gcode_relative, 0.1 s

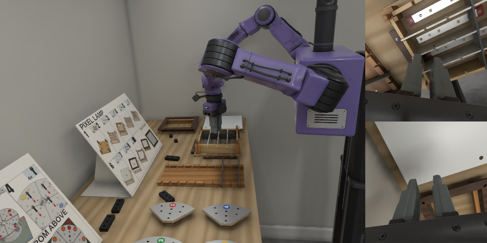R 531 -340 131, 0 0 -100, 0 100 0, 23. L 431 7 109, -2 0 -100, -44 -90 1, 17. Base. Camera 169 1060 531, 34 -88 -33, -94 -33 -8

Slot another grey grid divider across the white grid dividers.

T2 G91 G1 X-8.2 Y21.9 Z0.5 A-0.1 B0.0 C-8.7 S17.0
